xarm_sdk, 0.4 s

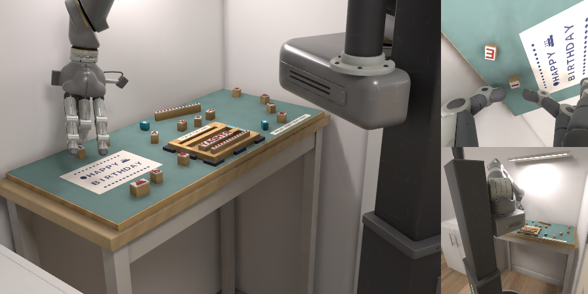R 515 470 919, -7 20 -98, -100 3 8, 29, tips 0 -28 158, 30 125 157, 0 25 160, -30 125 157. Base. Camera -675 661 1387, 84 -38 -39, -42 -91 -1
arm.set_servo_cartesian([515.2, 470.0, 919.1, 175.5, 11.4, -92.4])
arm.set_gripper_position(161)
arm.move_thumb(0.0, -27.5, 158.0)
arm.move_index(30.3, 124.5, 156.7)
arm.move_middle(0.0, 24.7, 160.4)
arm.move_ring(-30.3, 124.5, 156.8)
base.move(0.0, 0.0, 0.0)

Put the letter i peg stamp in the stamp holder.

arm.set_servo_cartesian([514.5, 468.6, 916.5, 175.5, 11.4, -92.4])
arm.move_index(30.3, 124.1, 157.1)
arm.move_middle(0.0, 24.8, 160.4)
arm.move_ring(-30.3, 124.0, 157.4)
